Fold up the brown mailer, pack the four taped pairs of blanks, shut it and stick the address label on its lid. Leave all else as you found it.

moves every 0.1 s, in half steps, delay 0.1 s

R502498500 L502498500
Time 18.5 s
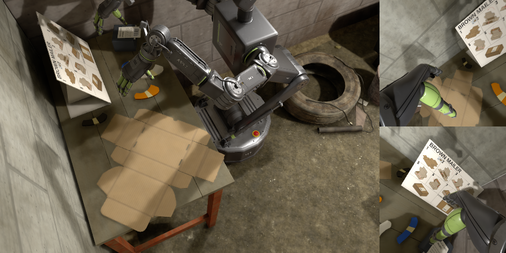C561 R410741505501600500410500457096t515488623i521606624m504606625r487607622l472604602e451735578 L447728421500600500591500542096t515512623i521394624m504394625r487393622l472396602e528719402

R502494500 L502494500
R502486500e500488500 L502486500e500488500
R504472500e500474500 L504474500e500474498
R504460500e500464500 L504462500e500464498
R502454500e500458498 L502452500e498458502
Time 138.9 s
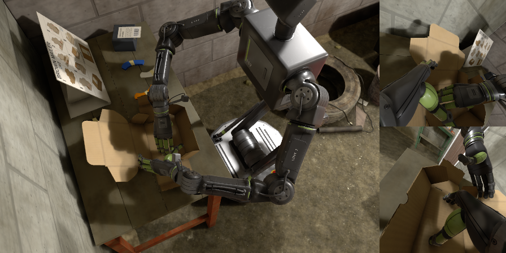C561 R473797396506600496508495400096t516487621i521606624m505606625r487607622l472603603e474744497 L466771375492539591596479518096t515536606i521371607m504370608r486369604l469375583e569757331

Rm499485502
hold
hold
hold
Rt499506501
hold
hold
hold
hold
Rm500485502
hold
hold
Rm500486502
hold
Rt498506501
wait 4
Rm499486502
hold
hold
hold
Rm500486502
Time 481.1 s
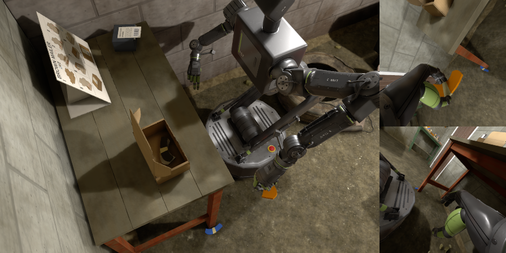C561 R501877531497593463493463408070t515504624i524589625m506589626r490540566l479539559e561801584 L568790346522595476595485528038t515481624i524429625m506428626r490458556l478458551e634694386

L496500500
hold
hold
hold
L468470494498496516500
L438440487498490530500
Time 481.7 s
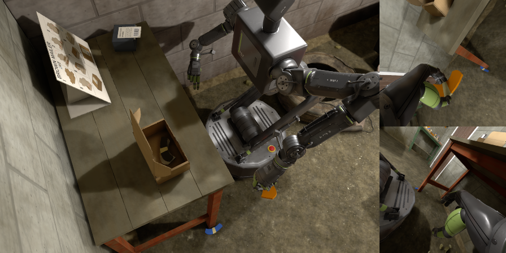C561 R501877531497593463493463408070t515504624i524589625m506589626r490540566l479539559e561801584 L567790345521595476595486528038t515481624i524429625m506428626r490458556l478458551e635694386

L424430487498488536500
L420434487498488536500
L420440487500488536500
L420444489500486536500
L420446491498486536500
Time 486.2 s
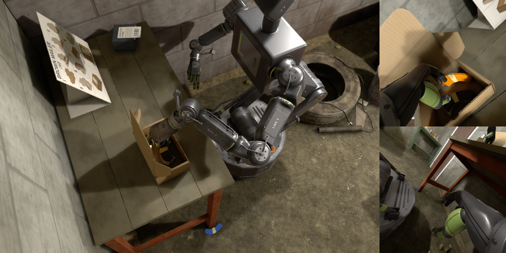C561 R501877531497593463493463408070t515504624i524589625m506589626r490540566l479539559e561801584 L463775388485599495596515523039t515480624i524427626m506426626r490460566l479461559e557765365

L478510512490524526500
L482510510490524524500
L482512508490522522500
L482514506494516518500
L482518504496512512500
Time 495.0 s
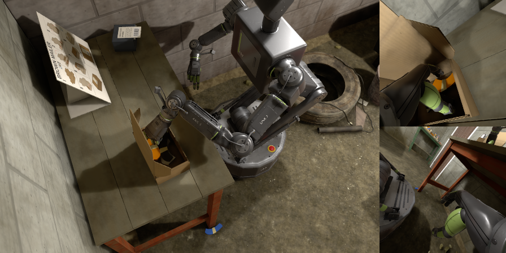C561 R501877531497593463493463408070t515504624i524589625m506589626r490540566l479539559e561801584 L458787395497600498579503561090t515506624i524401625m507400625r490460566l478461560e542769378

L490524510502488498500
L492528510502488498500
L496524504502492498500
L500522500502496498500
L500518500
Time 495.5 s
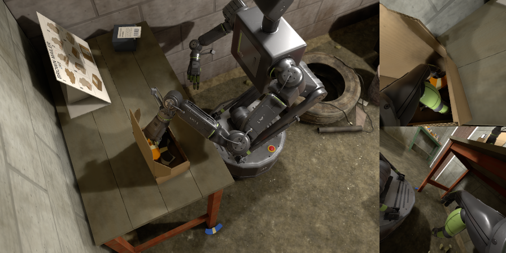C561 R501877531497593463493463408070t515504624i524589625m506589626r490540566l479539559e561801584 L456793397500600499574501568090t515506624i524401625m507400625r490460566l478461560e540772381

L500510498
hold
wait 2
Lt500494500i500506500m500505500
L500498498
Lt500494500i500505500m500505500
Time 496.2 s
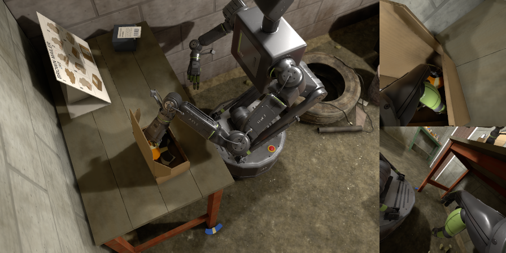C561 R501877531497593463493463408070t515504624i524589625m506589626r490540566l479539559e561801584 L456795397500600500574501568084t515503624i524404625m507402625r490460566l478461560e540772381

L498498498t500495500i500505500m500505500
Lt500494500i500506500m500505500
L500500496t500494500i500506500m500505500
L500500496t500495500i500506500m500505500
Lt500495500i500506500m500505500
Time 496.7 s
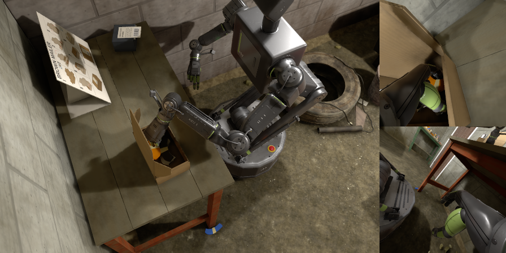C561 R501877531497593463493463408070t515504624i524589625m506589626r490540566l479539559e561801584 L456795396500600500574501568068t515494624i524413625m507410625r490460566l478461560e540772381

L498498498t500495500i500505500m500505500
L498498498t500495500i500505500m500505500
Lt500495500i500505500m500505500
L500498498t500496500i500505500m500505500
L500498496502504500500t500496500i500505500m500505500
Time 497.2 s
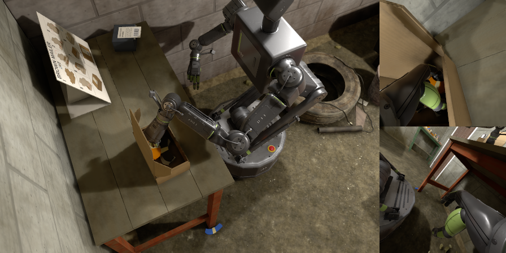C561 R501877531497593463493463408070t515504624i524589625m506589626r490540566l479539559e561801584 L455795396500600500574500568053t515487624i524421625m507417625r490460566l478461560e540772381

L500498494502508500500t500496500i500505500m500505500
L500500492500510498500t500496500i500505500m500505500e506492490
L500500494500510500500t500496500i500505500m500505500
L500498494500510500500t500496500i500505500m500505500
L500498494500510500500t500496500i500505500m500505500
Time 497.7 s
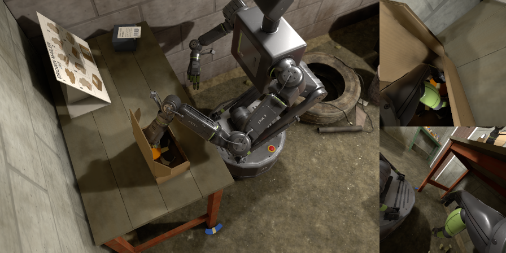C561 R501877531497593463493463408070t515504624i524589625m506589626r490540566l479539559e561801584 L455795395500600500579500562040t515481624i524429625m507424625r490460566l478461560e541771379

L500498494500510500500t500496500i500505500m500505500
L502500496500510500500t500501500i500505500m500499500
Lt500499500i500501500m500501500
Lt500494499i500501499m499502499r500500499l500500499
L500498498t500489498i499502499m499505499r500500497l501500497
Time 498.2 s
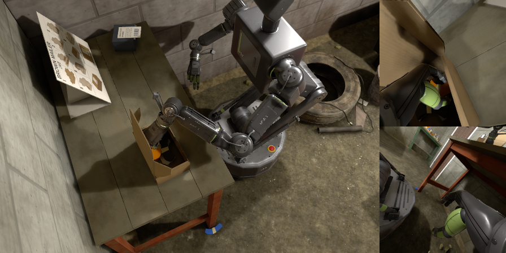C561 R501877531497593463493463408070t515504624i524589625m506589626r490540566l479539559e561801584 L455795394500600500583500556036t515481625i524433626m507427625r490460566l478461560e542771378

Lt500492499m500504499
Li500504499r500500497l501499497
Li500504499r500500497l501499497
Lt500493499
Lr500500497l500500498
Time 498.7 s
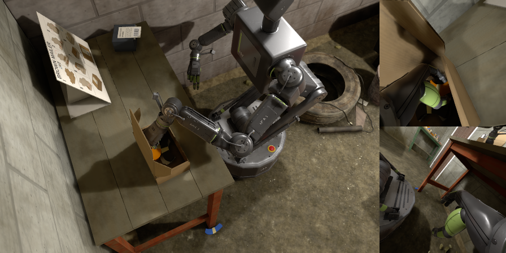C561 R501877531497593463493463408070t515504624i524589625m506589626r490540566l479539559e561801584 L455795394500600500583500556033t515479624i524433625m507428625r490460561l479460555e542771378

Ll500500498
Lt500492498m499504499r500499498
Lr500499498l500499498
hold
L502498498t501492499i500505499r499499498
L502490498t501491499l500499499
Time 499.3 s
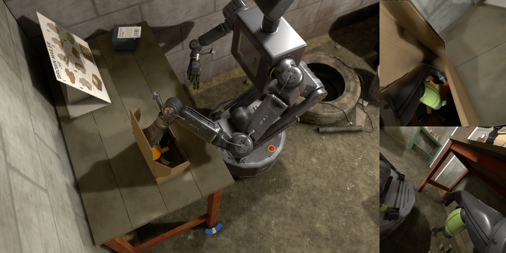C561 R501877531497593463493463408070t515504624i524589625m506589626r490540566l479539559e561801584 L455795394500600500583500556033t515478624i524433625m506428625r490459558l479460552e542771378

L504478496r500499499
L508472494502502502500i499504499r500498499l500499499
L514474492502502504500m500504499
L520478488502502504500i499505499
L526482486504502506500t501490498
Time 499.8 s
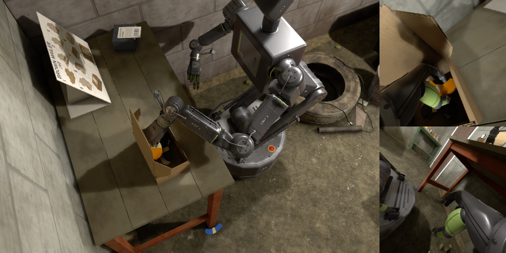C561 R501877531497593463493463408070t515504624i524589625m506589626r490540566l479539559e561801584 L457790393498600501584501555033t515478624i523433625m506428625r490457556l478458551e544770376

L532490484504502506500
L536498482504504504500
L532502484
L524502488502502504500
L514508494
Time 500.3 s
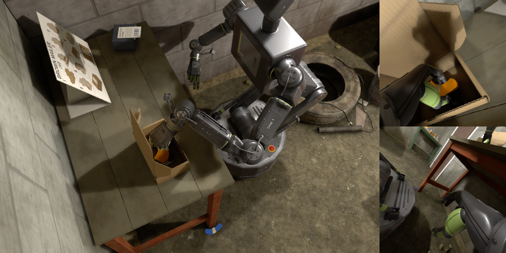C561 R501877531497593463493463408070t515504624i524589625m506589626r490540566l479539559e561801584 L465788389494600504585503553032t515478624i523433625m506428625r490457556l478458551e553772370

L506514496
hold
hold
hold
L500500500
L500502500t500493499i500504499m500503499
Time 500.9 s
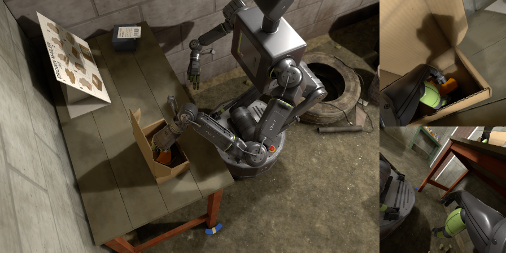C561 R501877531497593463493463408070t515504624i524589625m506589626r490540566l479539559e561801584 L466790388493600504585504553032t515478624i523433625m506428625r490457556l478458551e555773370

Lt500498500i500501500m500501500
Lt500501500i500499500m500499500
Lt500503500i500496500m500497500
Lt500505500i500495500m500495500
Lt500506500i500490500m500493500r500502504l500502504
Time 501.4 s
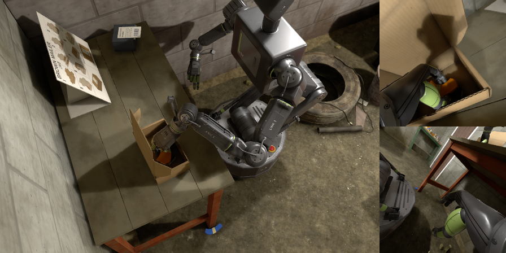C561 R501877531497593463493463408070t515504624i524589625m506589626r490540566l479539559e561801584 L466791388493600504585504553037t515481624i524431625m507426625r490457556l478458551e555773370

Lt500504500i500492500m500496500r500501504l500501503
Lr500502507l501502506
Ll501500503
Lr500500503l500500503
Lr500500502l500500502
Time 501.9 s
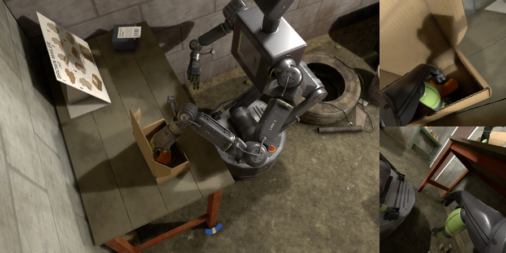C561 R501877531497593463493463408070t515504624i524589625m506589626r490540566l479539559e561801584 L466791388493600504585504553049t515485624i524422625m507421625r490459563l478460557e555773370

Lr500500502
Lt500499500
Lr500500502l501500501
hold
L502492498
L500460498
L500424498
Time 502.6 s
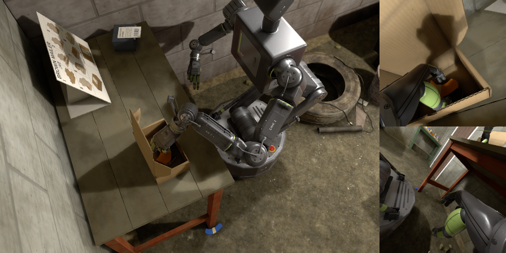C561 R501877531497593463493463408070t515504624i524589625m506589626r490540566l479539559e561801584 L466787388493600504585504553048t515484625i524422625m507421625r490459566l479460559e554772370

L508412504e480454494
L522422508e488458492
L550440512e508474486
L576460517502504498500e530490478
L586480505506512496500
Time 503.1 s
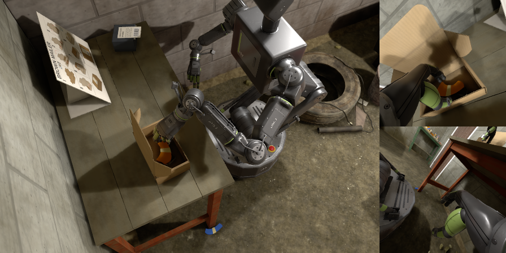C561 R501877531497593463493463408070t515504624i524589625m506589626r490540566l479539559e561801584 L476769391494600504586503552048t515484625i524422625m507421625r490459566l479460559e554763366

L586498487510520494500
L588506471512524492500
L590508463510524492500
L588510463510522492500
L586510469512520492500
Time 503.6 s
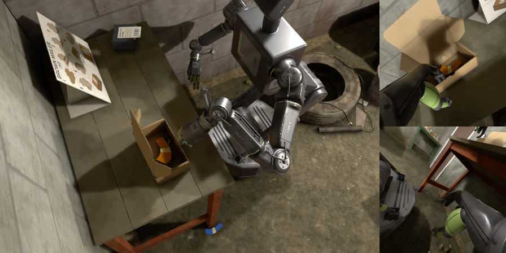C561 R501877531497593463493463408070t515504624i524589625m506589626r490540566l479539559e561801584 L501770385501599513594495533048t515484625i524422625m507421625r490459566l479460559e578765357

L584514477512506484500
L584518485510490476500
L586524491510484472500
L588530493510482472500
L594538493508482472500
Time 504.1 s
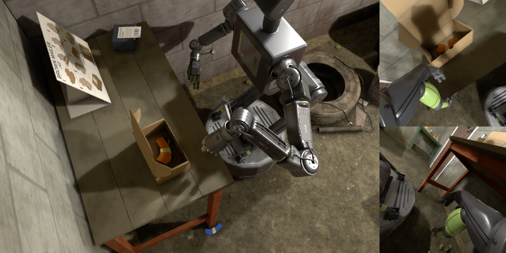C561 R501877531497593463493463408070t515504624i524589625m506589626r490540566l479539559e561801584 L526776381519595524589473537048t515484625i524422625m507421625r490459566l479460559e601760355

L596542493508482472500
L594548495510484472500
L592552497510484472500
L590556499510482472500e578374535
L586558499510482472500e550400534
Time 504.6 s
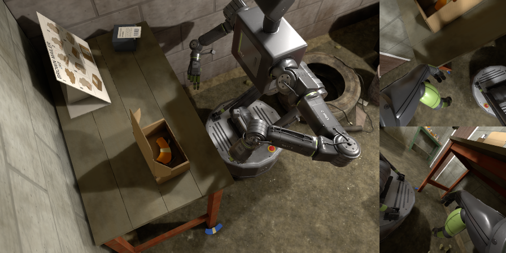C561 R501877531497593463493462408070t515504624i524589625m506589626r490540566l479539559e561801584 L552790381538585537571448547048t515484625i524422625m507421625r490459566l479460559e627735361

L580562497510482472500e528432526
L572566497508484472500
L564568497508484472500
L554568498508482472500
L542568496508482472500
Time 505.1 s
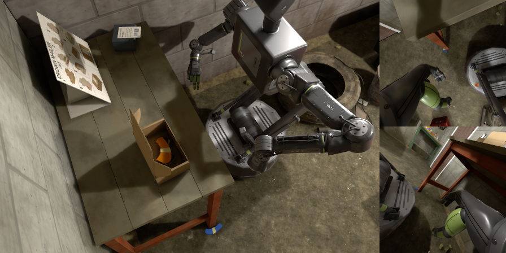C561 R501877531497593463493463408070t515504624i524589625m506589626r490540566l479539559e561801584 L572807381551569552546428551048t515484625i524422625m507421625r490459566l479460559e629726364

L530568496508484474500t500503500i500498500m500498500
L518566496500486484500
L508566496492488494500i500498500
L504566498486492504500
L502568498480494512500
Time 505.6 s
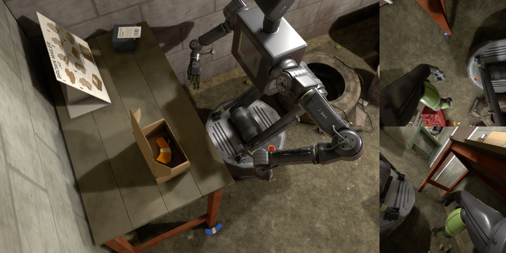C561 R501877531497593463493463408070t515504624i524589625m506589626r490540566l479539559e561801584 L577826380551564558531424557053t515487624i524420625m507419625r490459566l479460559e626737360

L502570498478494516500
L502572498478494516500
L502574498478492516500
L502578500478492516500
L502580500476494516500
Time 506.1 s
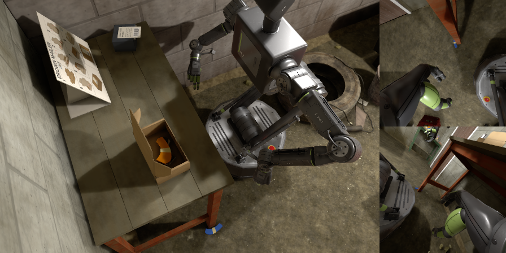C561 R501877531497593463493463408070t515504624i524589625m506589626r490540566l479539559e561801584 L578848379537581546536442573053t515487624i524419625m507419625r490459566l479460559e625744359

L502584500476494516500
L500586500478494516500
L500590500478494516500
L500592498476494514500
L500596500476494516500
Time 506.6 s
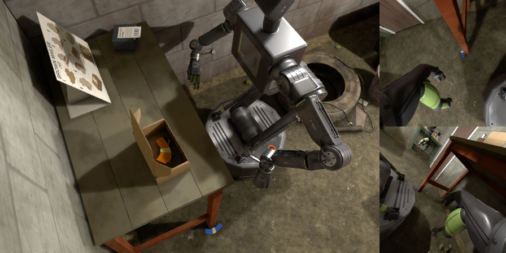C561 R501877531497593463493463408070t515504624i524589625m506589626r490540566l479539559e561801584 L578873378522593529538464585053t515487624i524419625m507419625r490459566l479460559e624764362

L500598500476494516500
L498598500478494516500
L496602498478492516500e496594552
L496604498476492514500e489596562
L494606498476494514500e485596574
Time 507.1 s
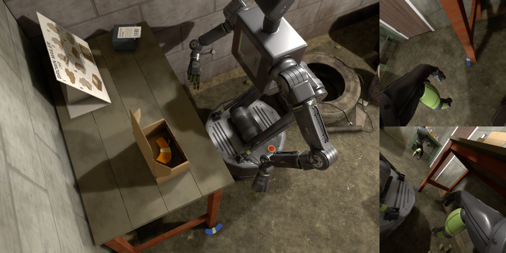C561 R501877531497593463493463408070t515504624i524589625m506589626r490540566l479539559e561801584 L577901377507599510535488593053t515487624i524419625m507419625r490459566l479460559e624790376

L496600500478494514500e479588580
L498560502486496510500
L498518500
hold
hold
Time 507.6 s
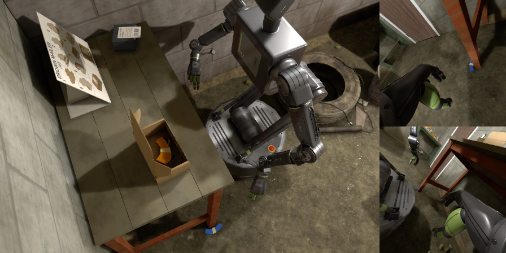C561 R501877531497593463493463408070t515504624i524589625m506589626r490540566l479539559e561801584 L576915377500600500533500594053t515487624i524419625m507419625r490459566l479460559e621802387

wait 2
B504501500
B516503500
B531505501
B544507501
B551509501
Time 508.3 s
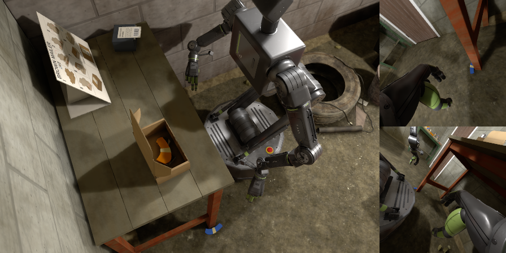C561 R494877526497593462493462408070t515504624i524589625m506589626r490540566l479539559e550801577 L569915372499600500533500594053t515487624i524419625m507419625r490459566l479460559e611802380

B551509501
B545508501
B533506500
B517503500
hold
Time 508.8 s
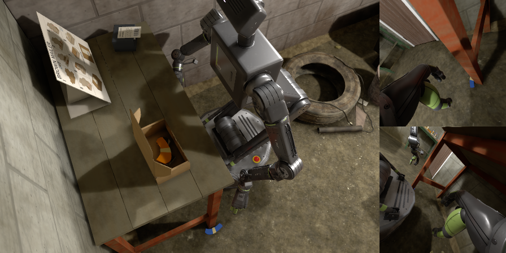C561 R474877511498593463493463407070t515504624i524589625m506589626r490540566l479539559e534801564 L549915358500600500533500594053t515487624i524419625m507419625r490459566l479460559e594802368

hold
hold
hold
hold
hold
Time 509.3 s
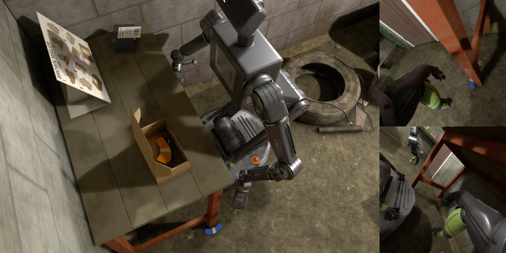C561 R474877512497593463493462408070t515504624i524589625m506589626r490540566l479539559e534801564 L550915358500600500533500594053t515487624i524419625m507419625r490459566l479460559e594802368

hold
R500500500
hold
hold
R498502500 L500502500
R498508500e500508500 L500508500e500510500
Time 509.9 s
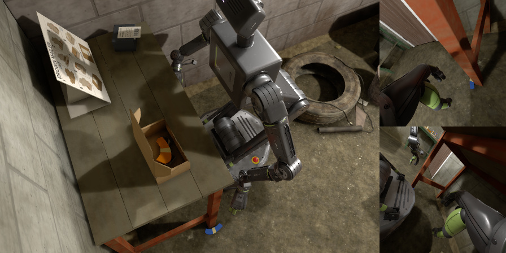C561 R474877512497593463493463408070t515504624i524589625m506589626r490540566l479539559e534801564 L550915358500600500533500594053t515487624i524419625m507419625r490459566l479460559e594802368

R500518500e502518502 L498518500e500518498
R500526500e502528502 L498526500e502528498
R500534500e502536500 L500534498e502536500
R498542498e500542498 L500542498e500542502
R498550498e498546496 L500550500e496548506
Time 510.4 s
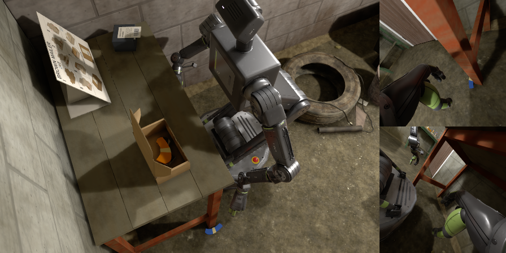C561 R474886511497593463493463408070t515504624i524589625m506589626r490540566l479539559e534809564 L550924358500600500533500594053t515487624i524419625m507419625r490459566l479460559e594811368

R500550500e498544496 L498550500e496548506
R500542500e500542498 L500542500e498542502
R498538500e502540500 L500538500e500540500
R498540500e500540500 L500540500e502540500
R498538500e502538502 L500538500e502540500
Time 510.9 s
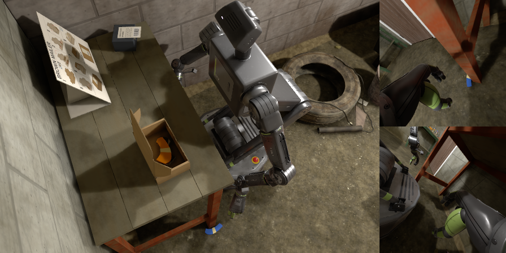C561 R474898511497593463493463408070t515504624i524589625m506589626r490540566l479539559e533821563 L550936358500600500533500595053t515487624i524419625m507419625r490459566l479460559e593823369

R498538500e502538502 L500538500e502540500
R500538500e502538502 L500538498e502540498
R500540500e502540500 L500540500e500542500
R500540500e502540500 L500540500e500540500
R500542500e500540500 L498540500e500542500
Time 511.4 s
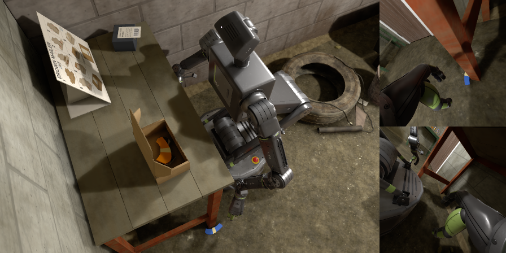C561 R474909512497593463493463408070t515504624i524589625m506589626r490540566l479539559e533832564 L550947358500600500533500595053t515487624i524419625m507419625r490459566l479460559e594834369

R500540498e502540500 L498538500e500540498
R498540498e502540500 L500540500e500540500
R498538500e502540500 L500540498e502540500
R500538500e502540502 L500540500e502540500
R500538500e502540502 L500538500e500540498
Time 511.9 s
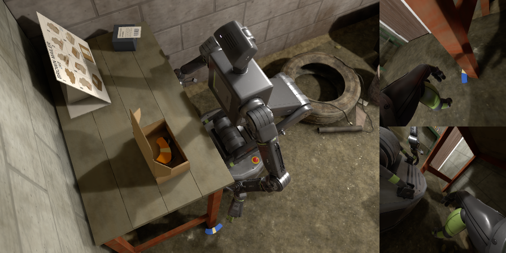C561 R474920511497593463493463408070t515504624i524589625m506589626r490540566l479539559e533844564 L550959358500600500533500595053t515487624i524419625m507419625r490459566l479460559e594845369

R500540500e502540500 L500538500e500540498
R498540500e500540500 L498540500e500540500
R498540500e500540500 L500542500e500542502
R500540500e502540500 L500540500e502540500
R500538500e502540502 L500538500e502538498
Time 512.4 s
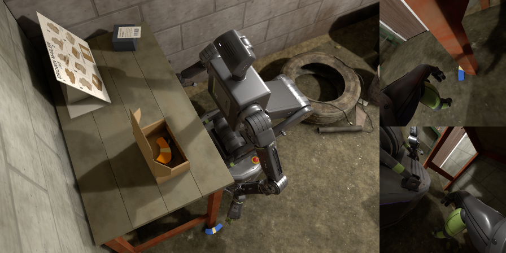C561 R474932511497593463493463408070t515504624i524589625m506589626r490540566l479539559e533855564 L550970358500600500533500594053t515487624i524419625m507419625r490459566l479460559e594856369

R500538500e502540502 L500538500e502540498
R500536500e502538502 L500536500e502538496
R500530500e504534504 L500528500e506532494
R498520500e502524504 L498520498e504524494
R498510500e502512502 L500510498e502512498
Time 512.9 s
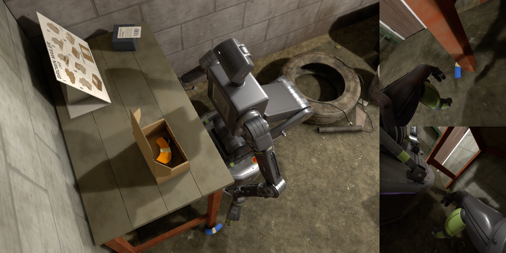C561 R474940511497593463493463408070t515504624i524589625m506589626r490540566l479539559e534864564 L550979358500600500533500595053t515487624i524419625m507419625r490459566l479460559e594866368

hold
hold
hold
hold
L476522498
L454542494
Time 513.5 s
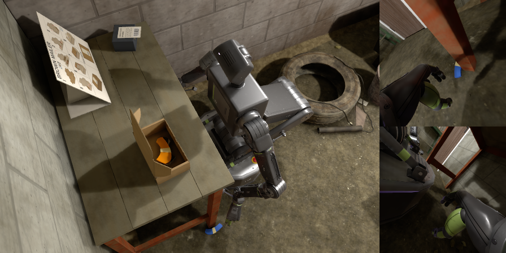C561 R474941512497593463493463408070t515504624i524589625m506589626r490540566l479539559e534865564 L548981358500600500533500595053t515487624i524419625m507419625r490459566l479460559e593868369

L454546494
L466542494500502498500
L476538496
L484532498
L492518500
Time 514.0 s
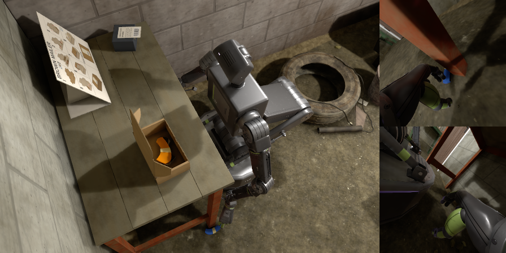C561 R474941512497593463493463408070t515504624i524589625m506589626r490540566l479539559e534865564 L539992356500600500534499594053t515487624i524419625m507419625r490459566l479460559e581876377

hold
hold
hold
L500504498
L500506498
L500506500
